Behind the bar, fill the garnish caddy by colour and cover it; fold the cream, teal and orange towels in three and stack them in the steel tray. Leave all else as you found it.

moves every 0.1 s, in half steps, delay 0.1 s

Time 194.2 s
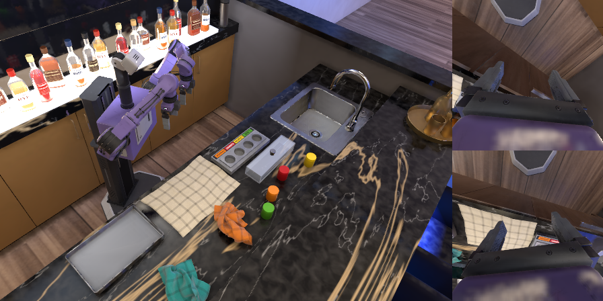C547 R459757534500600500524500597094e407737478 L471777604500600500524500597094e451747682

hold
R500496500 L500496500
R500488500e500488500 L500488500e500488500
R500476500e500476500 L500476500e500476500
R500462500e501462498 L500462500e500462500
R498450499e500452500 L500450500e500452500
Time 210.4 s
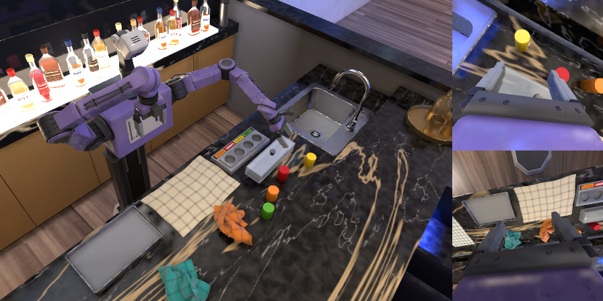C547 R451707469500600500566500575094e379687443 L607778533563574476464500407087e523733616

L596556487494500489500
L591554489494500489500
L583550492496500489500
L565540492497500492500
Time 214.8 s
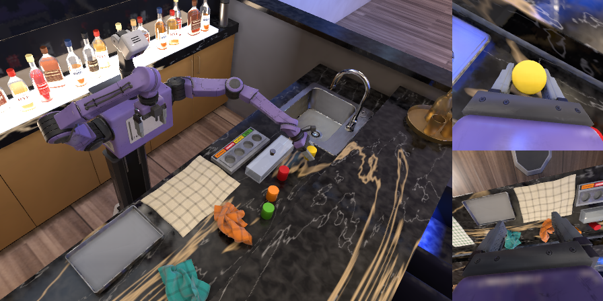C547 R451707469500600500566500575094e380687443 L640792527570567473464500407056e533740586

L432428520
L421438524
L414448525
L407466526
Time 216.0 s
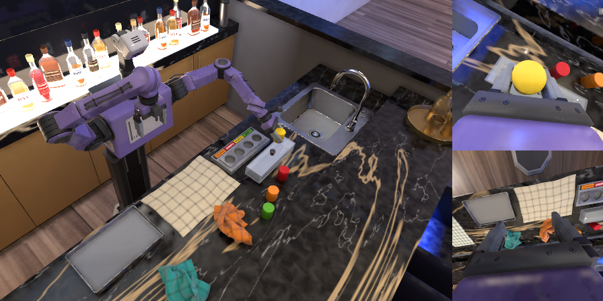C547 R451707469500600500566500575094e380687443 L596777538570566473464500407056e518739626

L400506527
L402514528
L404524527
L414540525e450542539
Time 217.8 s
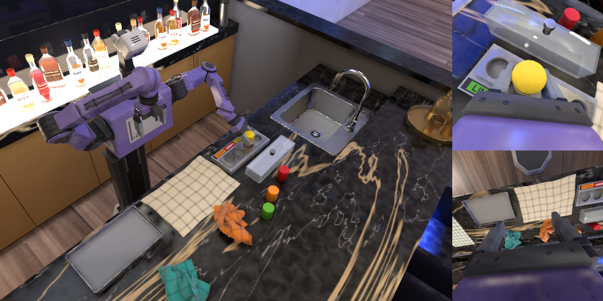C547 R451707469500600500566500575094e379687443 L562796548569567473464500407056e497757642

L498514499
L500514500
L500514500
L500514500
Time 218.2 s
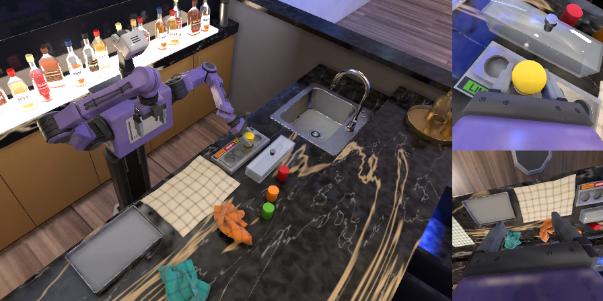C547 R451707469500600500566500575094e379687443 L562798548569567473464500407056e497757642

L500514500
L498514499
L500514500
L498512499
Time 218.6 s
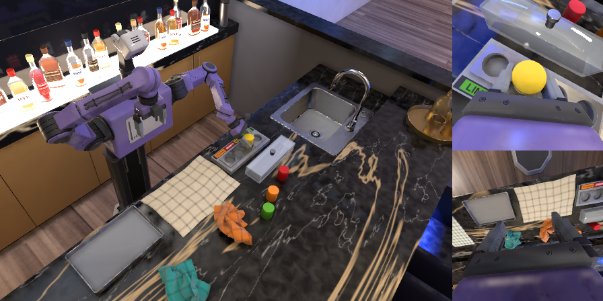C547 R451707469500600500566500575094e379687443 L562800548569567473464500407056e498757642

L500514500
L498514499
L500500500500500500500
hold
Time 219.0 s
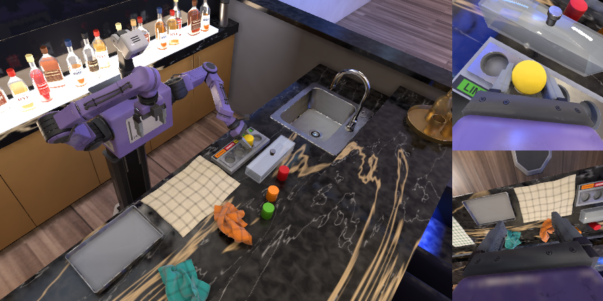C547 R451707469500600500566500575094e379687443 L562802548571566473464501407056e498756642

hold
hold
hold
hold
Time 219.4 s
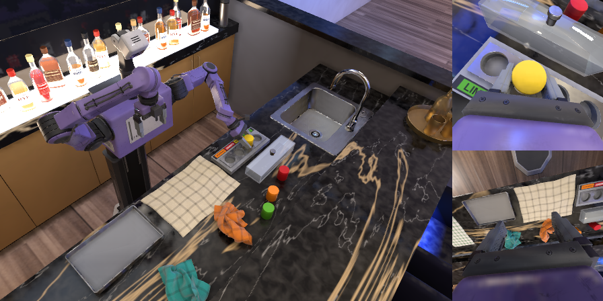C547 R451707469500600500566500575094e379687443 L562802548570566473464500407056e498757642

L500500500499500502517
hold
hold
hold
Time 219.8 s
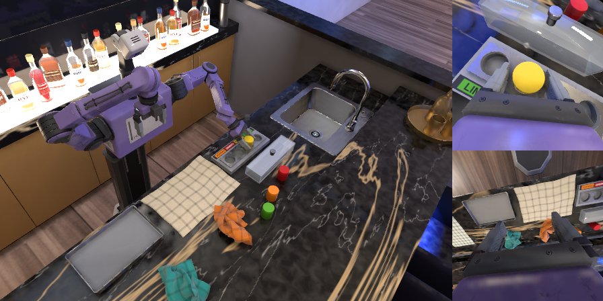C547 R451707469500600500566500575094e379687443 L562802548569567473464500407073e498757642

L495480502
L491458505500500500506
L487424505
L491404500502500501500
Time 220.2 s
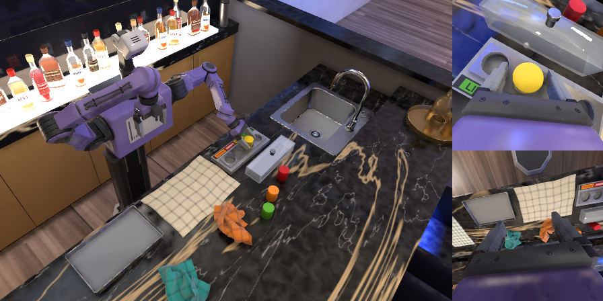C547 R451707469500600500566500575094e379687443 L561799548569567473464500407079e497757643

L506402481504502506500
L527414460506504511503
L549434436508506517500
L563450425508508521500
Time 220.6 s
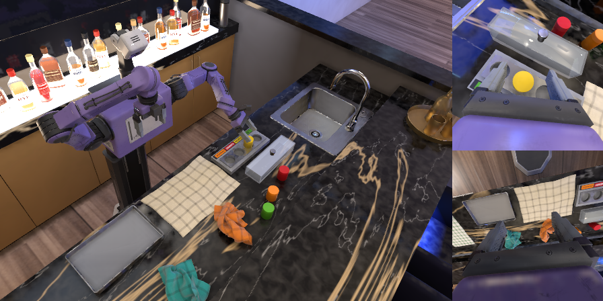C547 R451707469500600500566500575094e379687443 L561784546567569473463500407082e501755641

L568464419509510524500
L569472420511510525500
L568482417511510525500
L571492416512510523500
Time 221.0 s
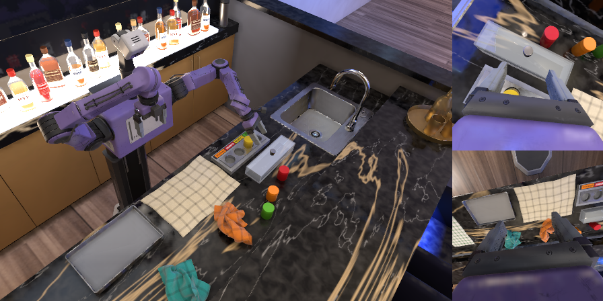C547 R451707469500600500566500575094e379687443 L572777533556579474459500409082e516740627

L571510416512512523500
L569528420512512523500
L567548425512512521500
L563560430511510520500
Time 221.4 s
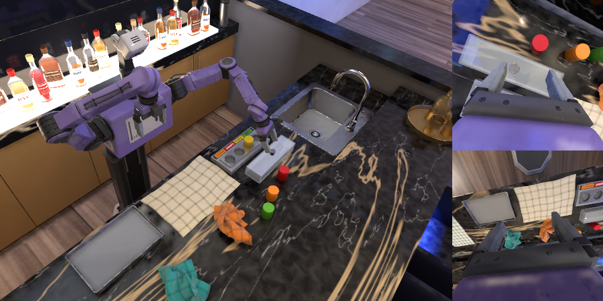C547 R451707469500600500566500575094e379687443 L584777520543588477453500412082e526727608

L556568440510510516500
L547570449507508514500
L537560462507508510500
L527546475504506506500
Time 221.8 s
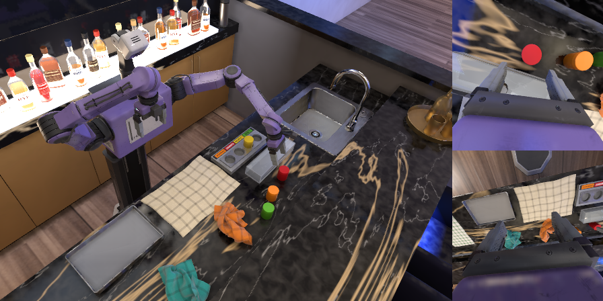C547 R451707468500600500566500575094e379687443 L594787508531593481448500415082e531727589

L517528488
hold
hold
hold
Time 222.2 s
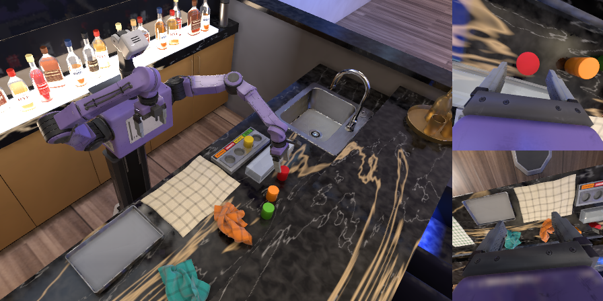C547 R451707468500600500566500575094e379687443 L597793505528594482446500416082e532730582

hold
hold
L503512499
L506526496500500500496
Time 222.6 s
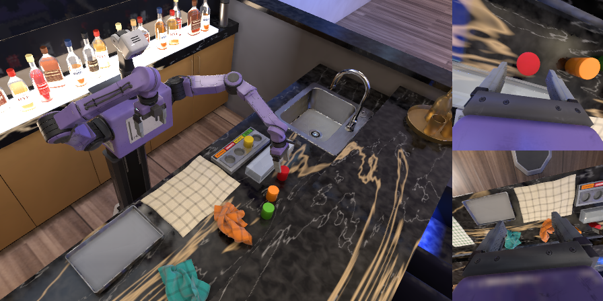C547 R451707469500600500566500575094e379687443 L597793505528594482446500416082e532730582

L512544492
L516554490
L518558489
L516554490500500500497
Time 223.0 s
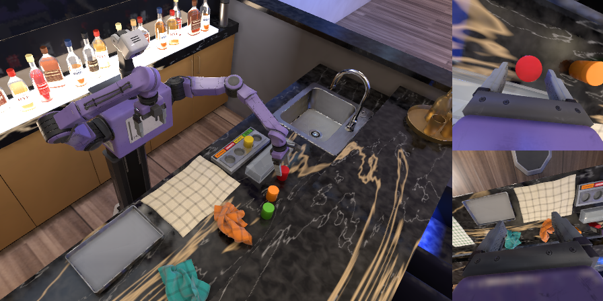C547 R451707469500600500566500575094e379687443 L600802503528594482446500416078e533734578

L513544491
L508532493
hold
L503508499
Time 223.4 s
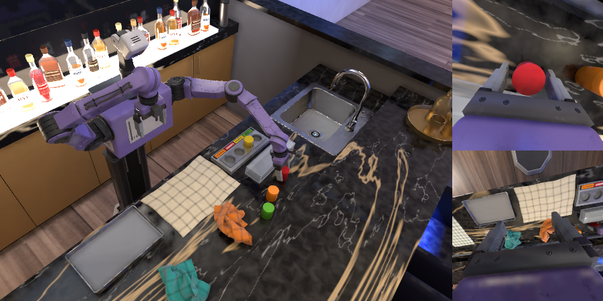C547 R451707469500600500566500575094e379687443 L601807502528594482446500416075e533737575

hold
hold
hold
L500498500500500500494
hold
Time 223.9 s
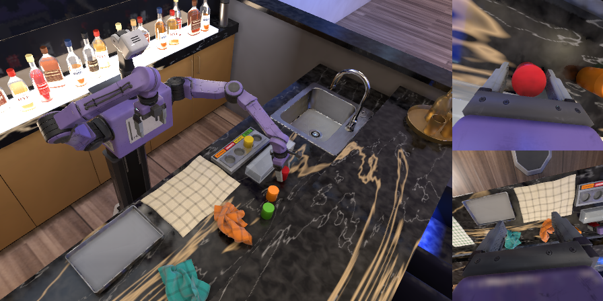C547 R451707469500600500566500575094e379687443 L602808502528594482446500416075e533738574

L500498500500500500494
hold
L500500500500500500494
hold
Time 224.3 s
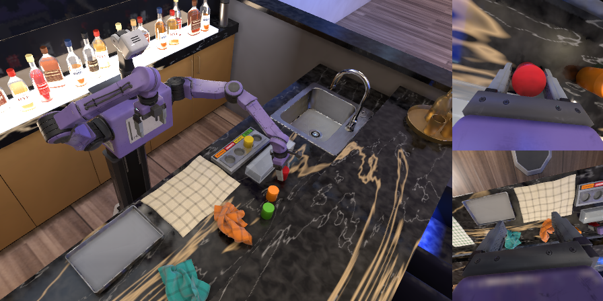C547 R451707469500600500566500575094e379687443 L602808502528594482446500416057e533738574

L500500500500500500494
hold
L497500501500500500494
hold
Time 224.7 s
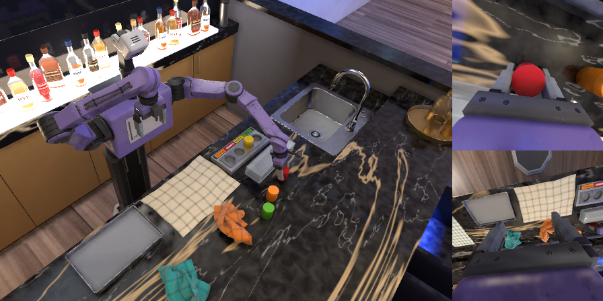C547 R451707469500600500566500575094e379687443 L602808502528594482446500416054e533738574

L500500500500500500494
L500500500
hold
hold
L500482500
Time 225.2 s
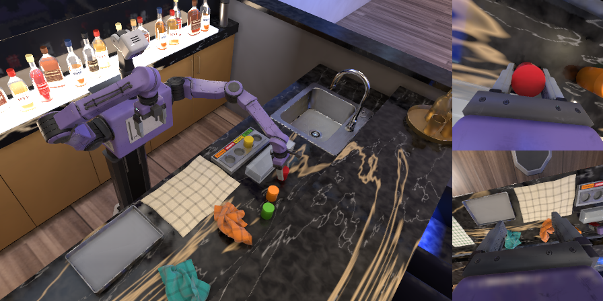C547 R451707469500600500566500575094e379687443 L601808502528594482446500416054e533738574

L498460499
L496430500500504500500
L490412502500508500500
L478402505500516500500
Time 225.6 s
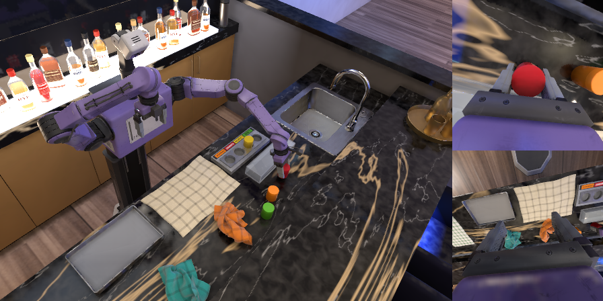C547 R451707468500600500566500575094e379687443 L601799502528594481444500417054e532734576

L464406508500522500500
L443420514500530500500
L427434520499534502500
L413452527499538502500
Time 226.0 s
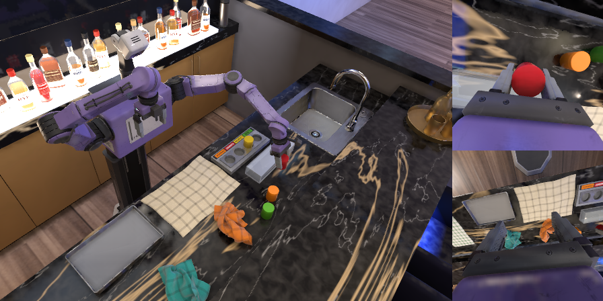C547 R451707468500600500566500575094e380687443 L593785504525594477433500426054e531727585

L408464533499542502500
L407480539502544501500
L409490546502544501500e483514587
L411498552502544501500
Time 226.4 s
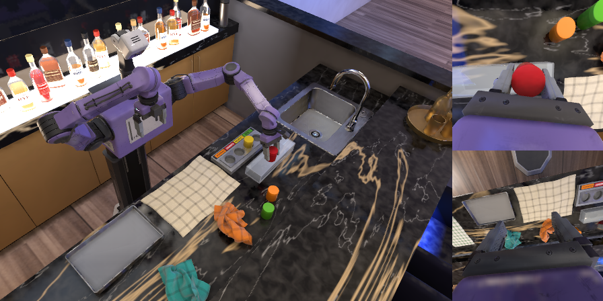C547 R451707469500600500566500575094e379687443 L578781510519594472417501444054e529726599

L412500554501544503500
L411500556501546503500
L410500558499546502500
L411502561499544502500
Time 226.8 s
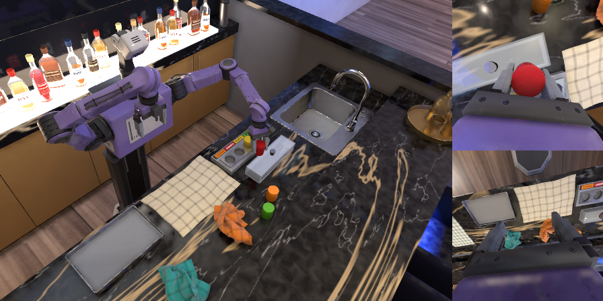C547 R451707469500600500566500575094e380687443 L566781518512594469407500464054e526729610

L413506561499542502500
L423522557502538501500
L437544552502532501500
L455564541502524501500
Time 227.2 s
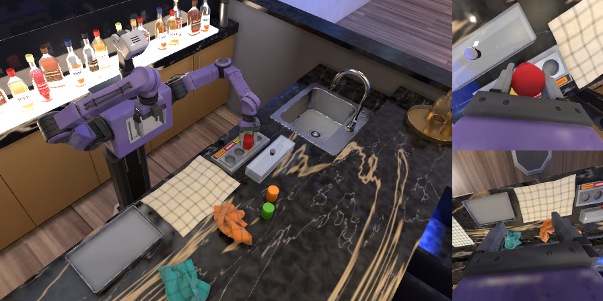C547 R451707469500600500566500575094e380687443 L552782528505594466401501487054e519736623

L468572532499516502500
L479564521500510500500
L487548514500506500500
L492526507
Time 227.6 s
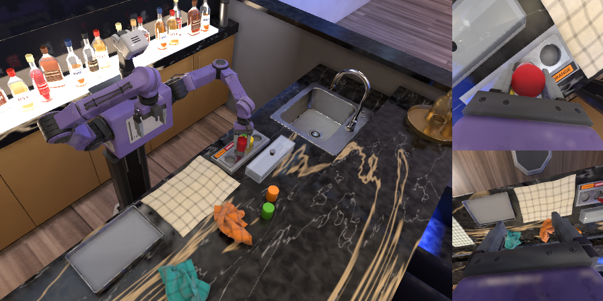C547 R451707469500600500566500575094e380687443 L547793533501594466400500497054e515742629

hold
hold
L500500500
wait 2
L500500500
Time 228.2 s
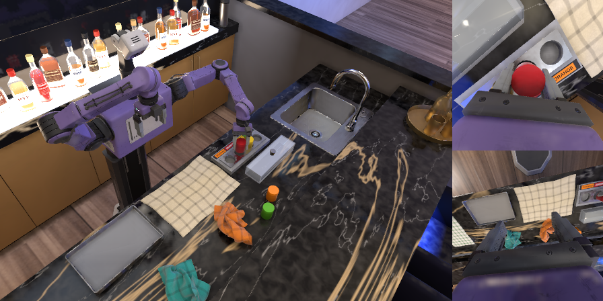C547 R451707469500600500566500575094e379687443 L546796534501594466400500497054e514743630

L500506500
L502510501
L502514501
L502512501
L500514500
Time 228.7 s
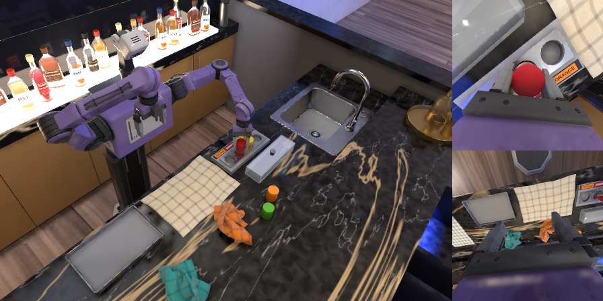C547 R451707469500600500566500575094e379687443 L546797534501594466400500497054e514743630

L500512500
L500514500
L500514500
L500514500
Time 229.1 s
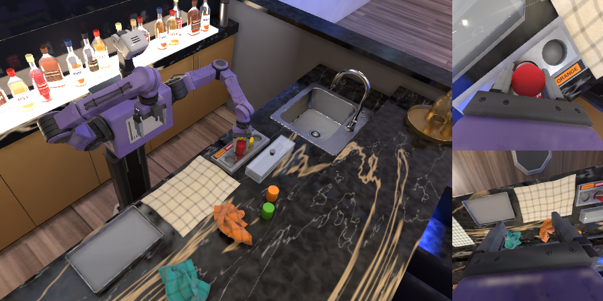C547 R451707469500600500566500575094e379687443 L546800534501594466400500497054e514744630

L500514500
L498512499
L498514499
L498512499
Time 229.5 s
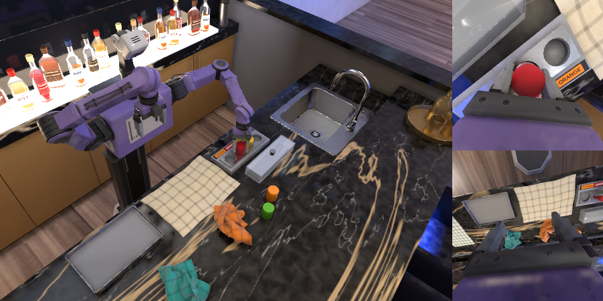C547 R451707469500600500566500575094e379687443 L546802534501594466400500497054e515744630

L500512500
L500498500
hold
hold
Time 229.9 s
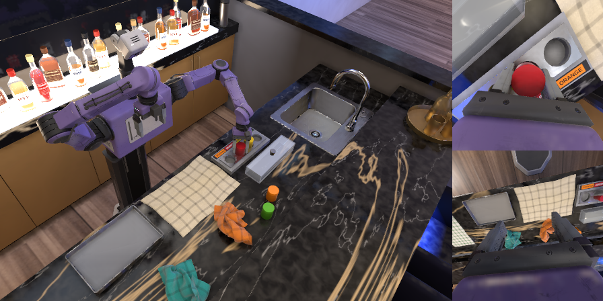C547 R451707469500600500566500575094e379687443 L546803533501594466400500498054e515744629

hold
hold
hold
L500500500500500500510
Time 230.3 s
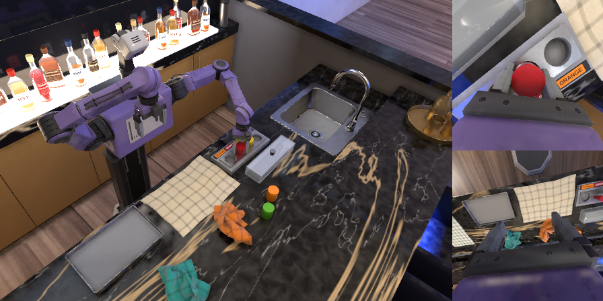C547 R451707469500600500566500575094e379687443 L546803533501594466400500497054e515744630

L500500500500500500509
hold
hold
hold
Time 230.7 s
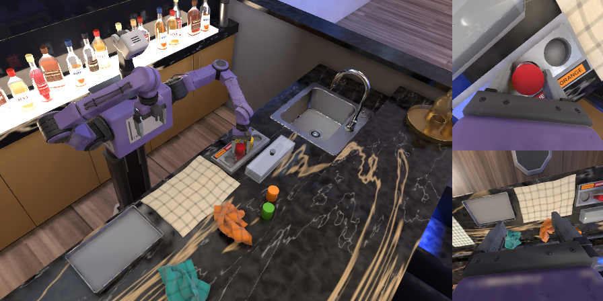C547 R451707469500600500566500575094e379687443 L546803533501594466400500497063e515744630

hold
L500480500
L500458500500500500503
L500428500
L500412496500500500506
L510412474500492500500
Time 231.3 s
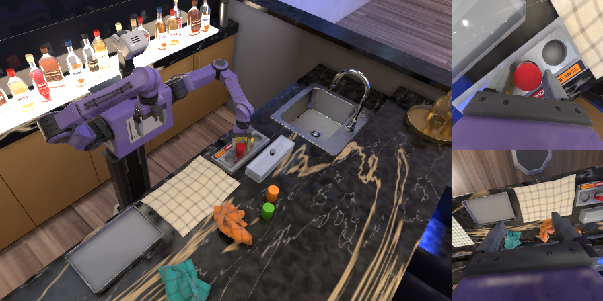C547 R451707469500600500566500575094e380687443 L546798534501594466400500497066e514743630

L524426447500482500505
L537446423500472500500
L544462408498468499503
L546474402498466499500
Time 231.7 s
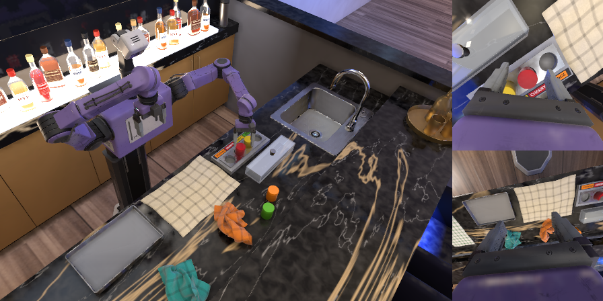C547 R451707469500600500566500575094e379687443 L550784525505594467401500487078e521734621

L547480401496464498500
L548486403496464498500
L550490404496464500500
L552498405496464500500
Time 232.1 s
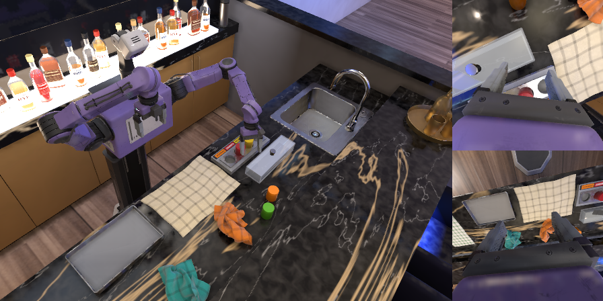C547 R451707469500600500566500575094e379687443 L557781511511594467405500470078e526728609

L556506405496464498503
L556518407496464498500
L557526409499464497500
L555536413499464497500
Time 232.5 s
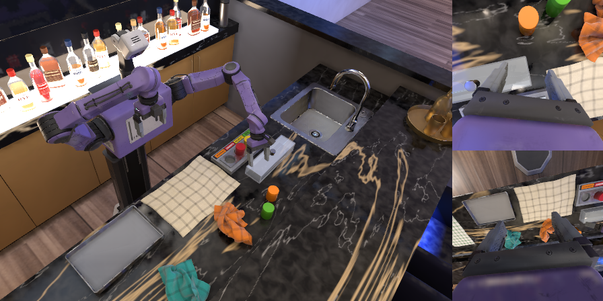C547 R451707469500600500566500575094e379687443 L566781495517593469413499451078e530724591

L555542417499466497500
L549548426497470497500
L545548435497472497500
L536542450497478497500
